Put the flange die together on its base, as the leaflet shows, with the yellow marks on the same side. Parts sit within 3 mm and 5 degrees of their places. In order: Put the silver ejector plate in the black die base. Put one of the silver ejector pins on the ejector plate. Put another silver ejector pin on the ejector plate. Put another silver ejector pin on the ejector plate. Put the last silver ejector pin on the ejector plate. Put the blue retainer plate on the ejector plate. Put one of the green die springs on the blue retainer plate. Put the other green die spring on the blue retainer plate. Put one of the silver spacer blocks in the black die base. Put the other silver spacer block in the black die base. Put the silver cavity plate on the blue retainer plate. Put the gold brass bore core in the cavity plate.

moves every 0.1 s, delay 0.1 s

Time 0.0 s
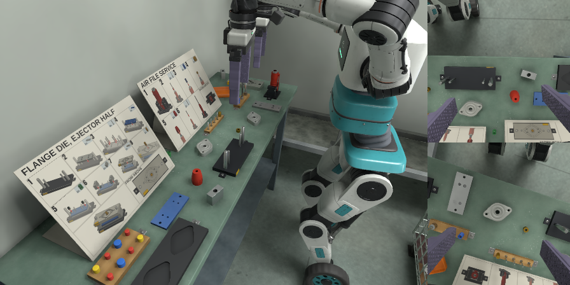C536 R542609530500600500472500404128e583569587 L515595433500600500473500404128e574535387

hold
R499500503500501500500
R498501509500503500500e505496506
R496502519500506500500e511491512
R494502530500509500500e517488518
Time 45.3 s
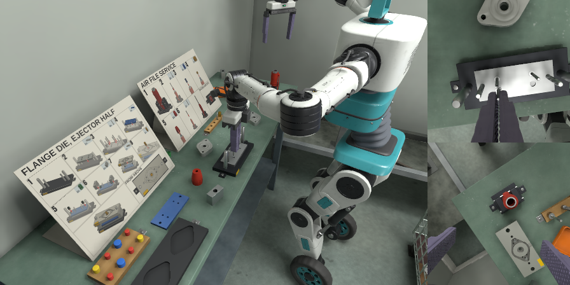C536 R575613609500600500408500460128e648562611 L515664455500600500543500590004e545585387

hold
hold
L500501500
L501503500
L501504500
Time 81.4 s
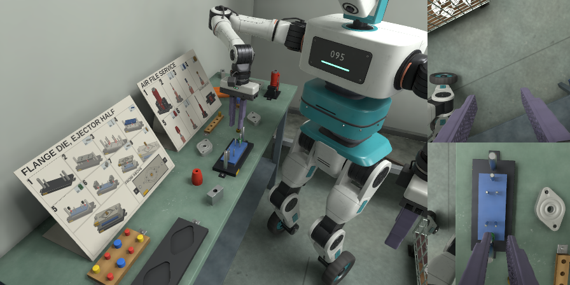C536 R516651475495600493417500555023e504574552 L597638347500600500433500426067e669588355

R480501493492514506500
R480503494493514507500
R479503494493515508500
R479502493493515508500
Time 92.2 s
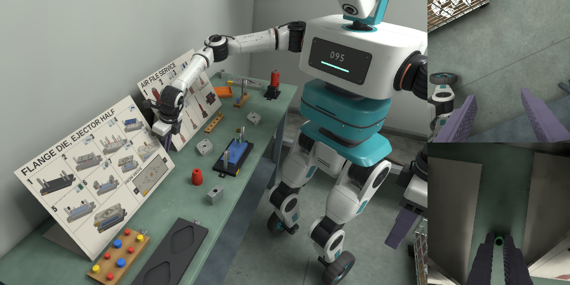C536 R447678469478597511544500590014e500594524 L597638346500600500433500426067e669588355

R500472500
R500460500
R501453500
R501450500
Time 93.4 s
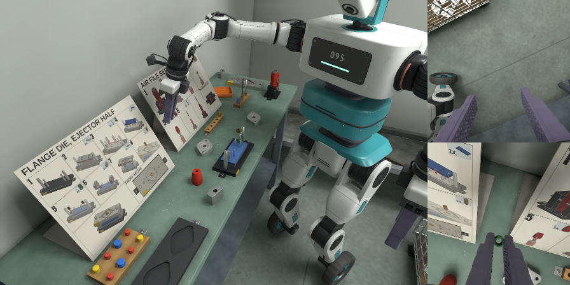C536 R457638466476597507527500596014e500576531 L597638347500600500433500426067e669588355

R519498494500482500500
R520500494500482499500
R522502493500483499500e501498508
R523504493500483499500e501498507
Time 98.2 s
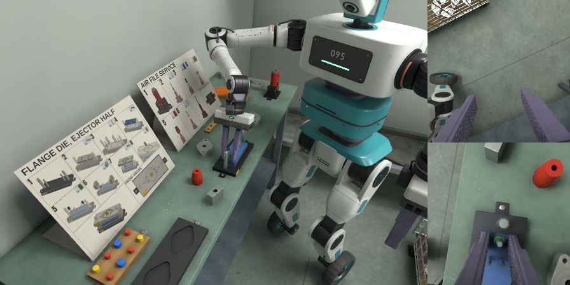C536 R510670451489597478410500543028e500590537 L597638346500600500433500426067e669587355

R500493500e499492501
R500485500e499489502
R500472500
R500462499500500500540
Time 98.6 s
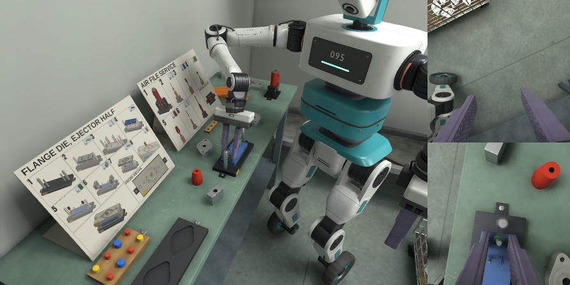C536 R510667451489597478410500543027e500588538 L597638346500600500433500426067e669588355

R499465495501499500540
R497474490501496500540
R496484487502490499540
R497492486503485499538
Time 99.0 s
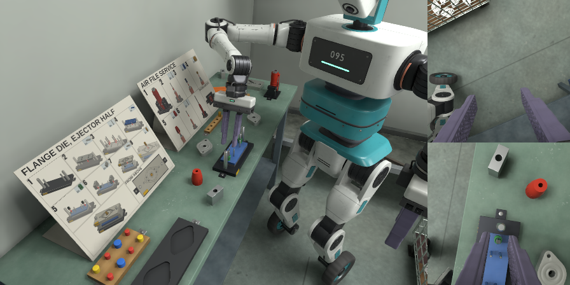C536 R509652448490597478409500541031e499582536 L597638346500600500433500426067e669588355

R496496484503482499500
R495499483503482499500
R495502482503482499500
R495503481503482500500
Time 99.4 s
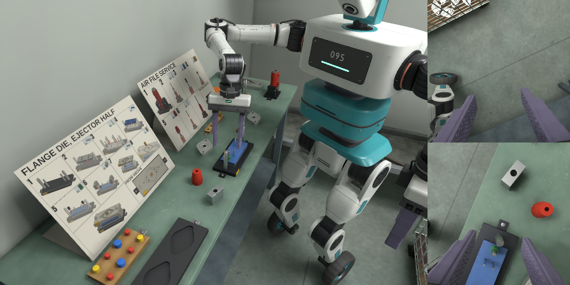C536 R507650442497598481401500516069e499581529 L597638346500600500433500426067e669588355

R494502481503482500500
R494502481504482501500
R494502480503482501500
R494502480503482501500
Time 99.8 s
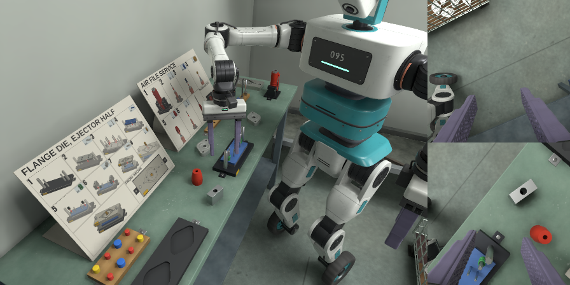C536 R505651433502599487401500488069e500582517 L597638347500600500433500426067e669588355

R493502481503482501500
R493503481503482502500
R493503481503482502500
R493503482503482502500
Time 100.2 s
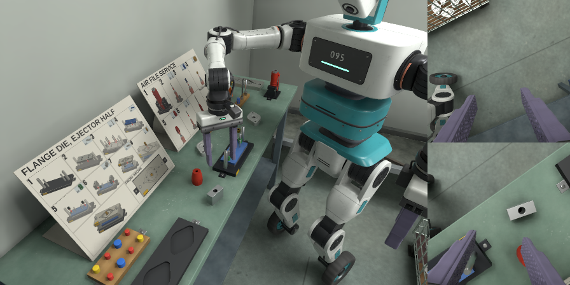C536 R502652424504600493408501461069e503582504 L597638346500600500433500426067e669588355

R494505483502482502500
R494506485502482503500
R494508487502482503500
R495511488502484503500
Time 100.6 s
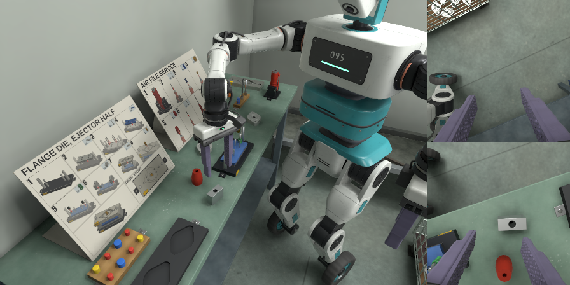C536 R499654417502600498423501437069e507583492 L597638346500600500433500426067e669588355

R496518488501490502500
R496525488
R497523493
R499516497
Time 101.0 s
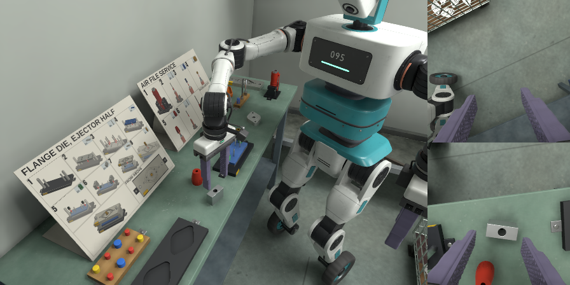C536 R497662411500600500434501425069e512587484 L597638346500600500433500426067e669588355

R499508499
hold
hold
R500500500
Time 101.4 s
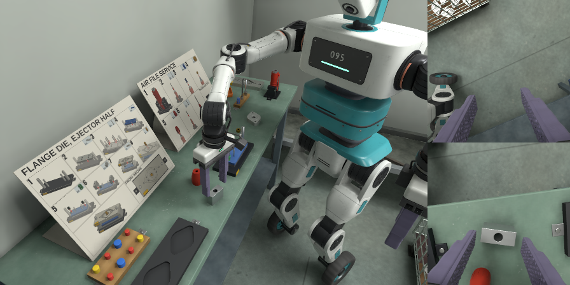C536 R497666411500600500434500425069e513590483 L597638346500600500433500426067e669588355

R500501500
R500504500
R500509500
R500513500
R500515500
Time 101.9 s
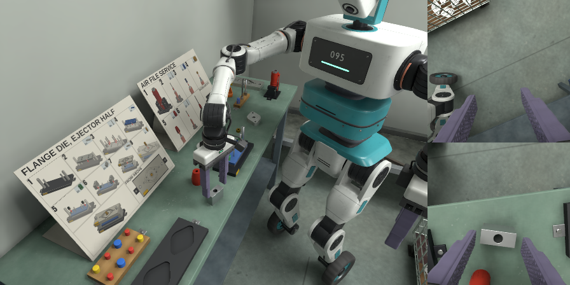C536 R497668411500600500434500425069e513591483 L597638346500600500433500426067e669588355

R501514500
R501511500
R500505500
hold
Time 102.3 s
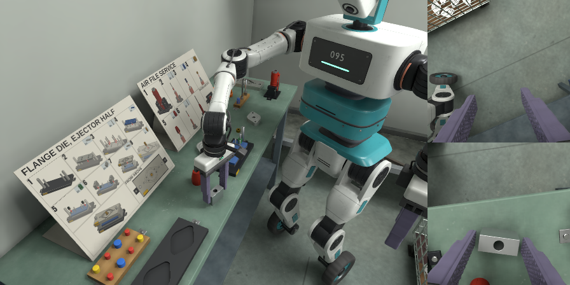C536 R497674411500600500434500425069e514594483 L597638346500600500433500426067e669588355

hold
R500500500500500500460
R500500500500500500460
R500500500500500500460
R500500500500500500460
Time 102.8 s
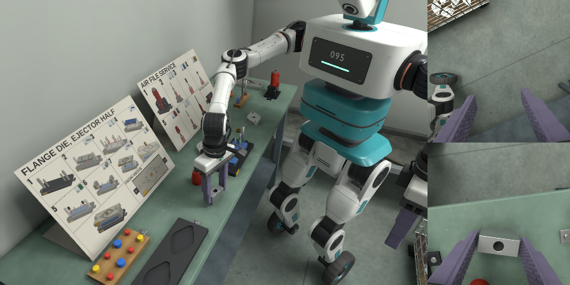C536 R497675411500600500434500425056e514594483 L597638346500600500433500426067e669588355

R500500500500500500490
R500500500500500500490
R500496500500500500490
R500490500
R500478500
R500464500
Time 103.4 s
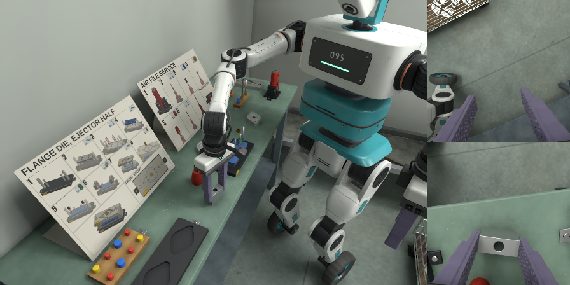C536 R497673411500600500434500425056e514593483 L597638346500600500433500426067e669588355

R501459502
R502465506500502500500
R502474510500507500500
R503481511500513499500
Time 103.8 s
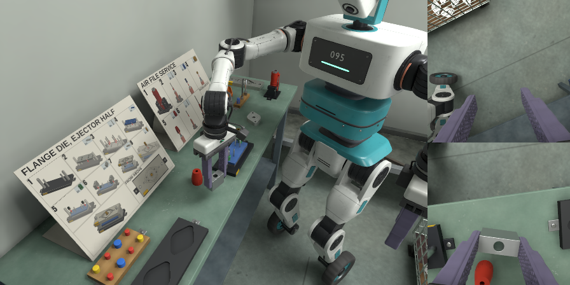C536 R497658412500600500433500426056e511585486 L597638346500600500433500426067e669588355

R504486512500517499500
R504488514501518500500
R505490516501518500500e493490515
R505490516500518500500
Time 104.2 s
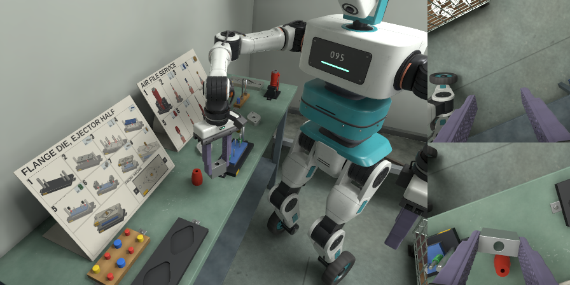C536 R499651417500600500417500444056e508581492 L597638346500600500433500426067e669588355

R505490516500518500500
R505490517500518499500
R505490517500518499500
R505490517500518500500
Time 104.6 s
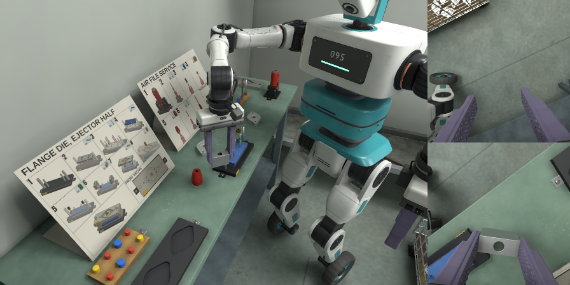C536 R501647425500600500405500469056e504578500 L597638346500600500433500426067e669588355

R505490517501518500500
R505490516501519500500
R505490516500519500500
R505491517500518500500
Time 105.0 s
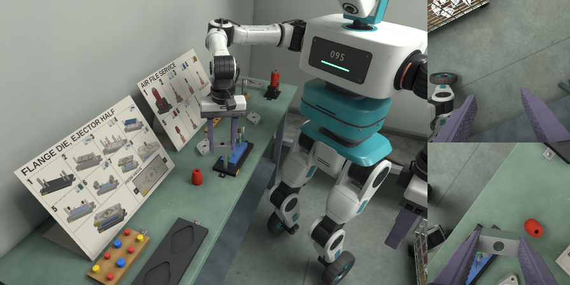C536 R503643432500600500400500498056e502575507 L597638346500600500433500426067e669588355

R505492516500518499500
R505494515500518499500
R504496513500517500500
R503500511501517500500
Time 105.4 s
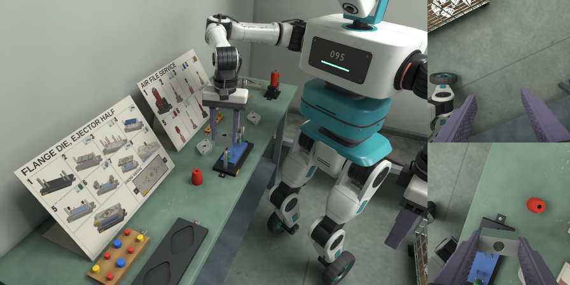C536 R505640439500600500404500526056e501574515 L597638346500600500433500426067e669588355

R503508510501513500500
R503518509500506500500
R503521507
R501517503e499506503
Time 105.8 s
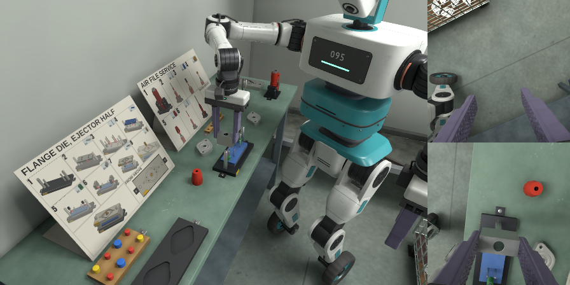C536 R507644444500600500410500544056e500575519 L597638346500600500433500426067e669588355

R500511501e500501500
hold
hold
hold
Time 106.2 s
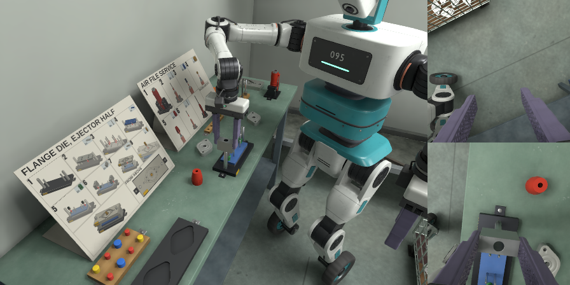C536 R507650445500600500410500544056e500577520 L597638346500600500433500426067e669588355

hold
R501502499
R501506498
R501512499
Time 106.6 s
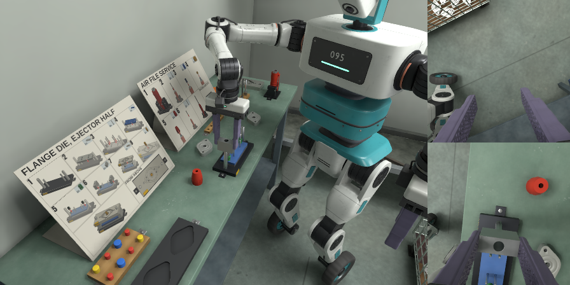C536 R507651445500600500410500544056e500577519 L597638346500600500433500426067e669588355

R500517499
R501524499
R501527500
R501528500
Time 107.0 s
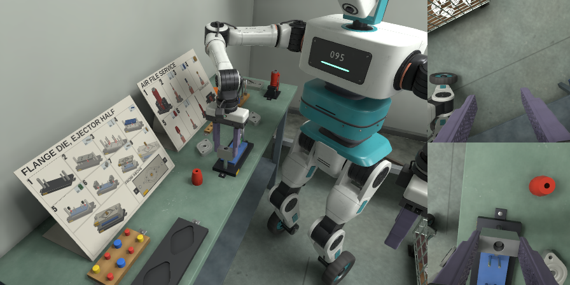C536 R507660445500600500410500544056e500581518 L597638347500600500433500426067e669588355

R501526499
R501518499
R501510499
R501504500
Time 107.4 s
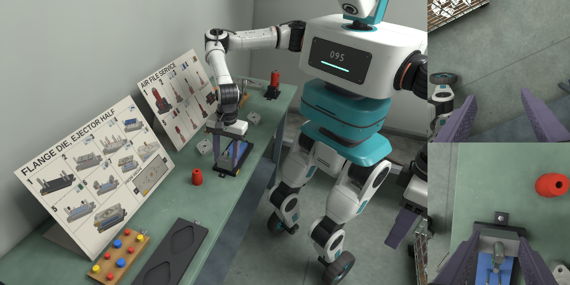C536 R507670445500600500410500544056e500587517 L597638346500600500433500426067e669588355

hold
hold
R501501499500500500514
R501501499500500500511
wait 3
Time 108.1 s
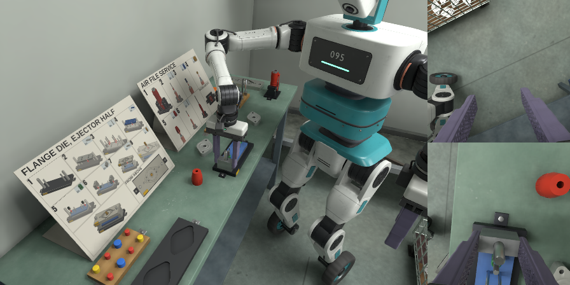C536 R507671445500600500410500544056e500587518 L597638347500600500433500426067e669588355

hold
R499497501
R500491501
R500480500
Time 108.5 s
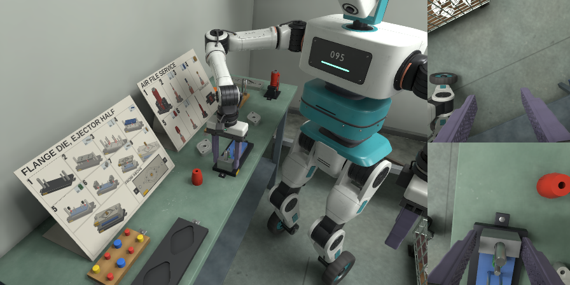C536 R507670444500600500410500544067e500587517 L597638346500600500433500426067e669588355

R500467500
R499458504
R497454510
R494461521
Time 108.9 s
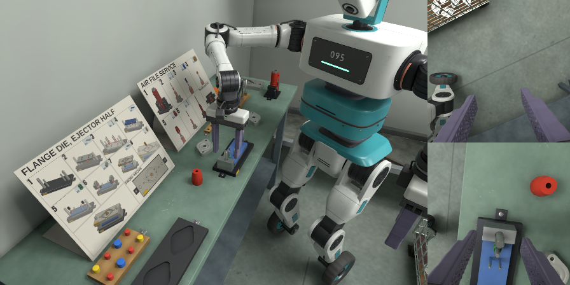C536 R507657445499600500410500544067e499581520 L597638346500600500433500426067e669588355

R490477536e501486536
R487494545
R487506548
R487513548
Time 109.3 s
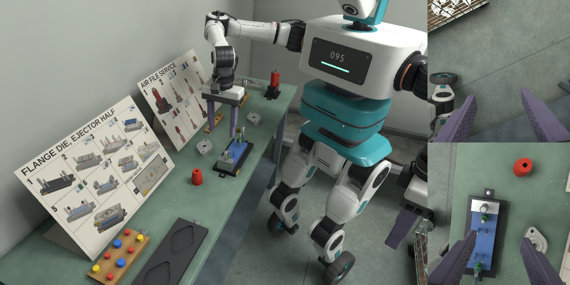C536 R503646459499600499410500544067e500575535 L597638346500600500433500426067e669588355

R487515548
R486515548
R486515548
R487514546
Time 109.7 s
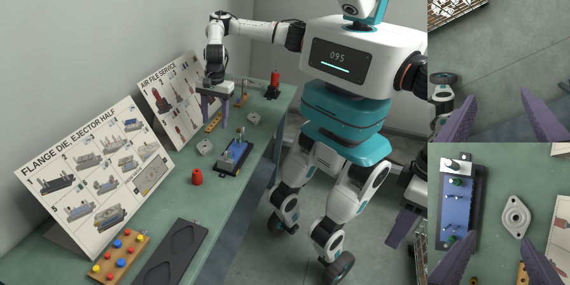C536 R497652481500600499410500544067e504580556 L597638346500600500433500426067e669588355

R489513542
R491510533
R494507522
R497503511
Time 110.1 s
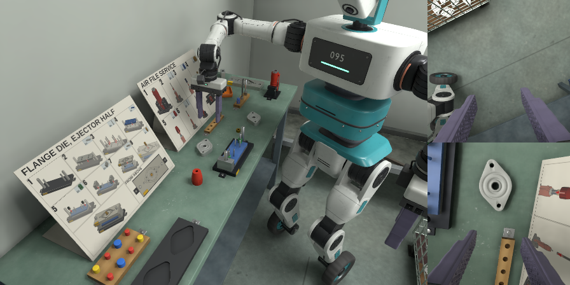C536 R491657499500600499410500544067e512583571 L597638347500600500433500426067e669588355

R499501504
hold
hold
B499500500
B492500497
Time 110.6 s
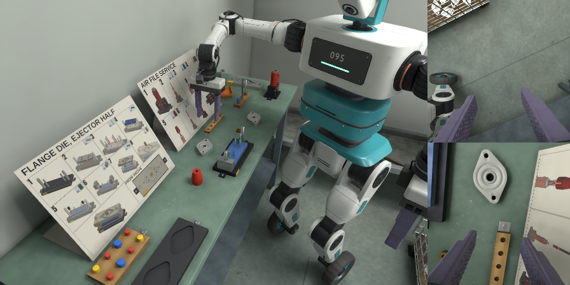C536 R491658502500600500410500544067e514584573 L597638346500600500433500426067e669588355

B479500492
B465500488
B454501484
B446501482
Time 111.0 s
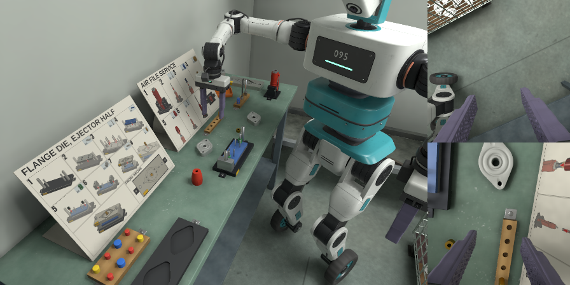C536 R498659510500600500411500546067e523584580 L601638352500600500431501427067e673588359

B443501480
B444501481
B450501483
B460501486
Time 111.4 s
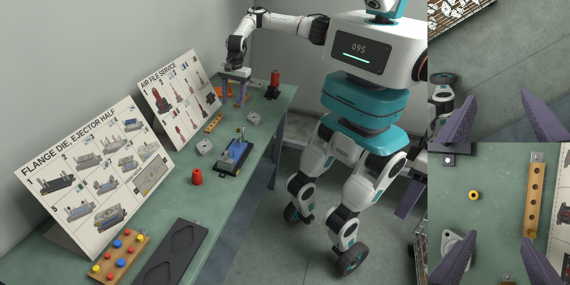C536 R521658531500600500414500551067e549584600 L614638367500600500427500432067e686588370

B472500490
B486500495
hold
hold
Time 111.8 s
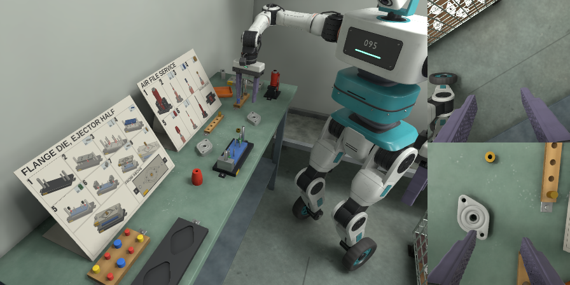C536 R533658542499600500416500554067e564584610 L621638375500600500425500434067e694588375

hold
hold
hold
hold
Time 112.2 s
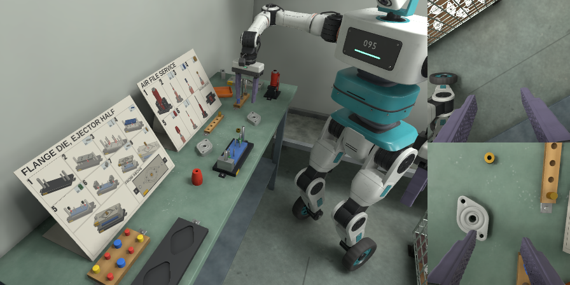C536 R533658541500600500416500554067e564584609 L621638374500600500425500434067e694588375

R500499500
R500494500
R500487501
R499476504
R499466509500501500503
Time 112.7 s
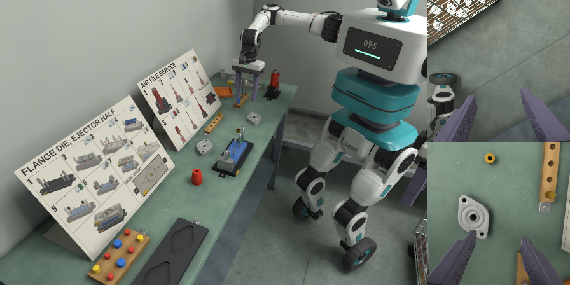C536 R533655541499600500416500554067e564583610 L621638375500600500425500434067e694588375

R497464519499503500500
R495468530498506501500
R493480540497510502500
R492492545497513503500
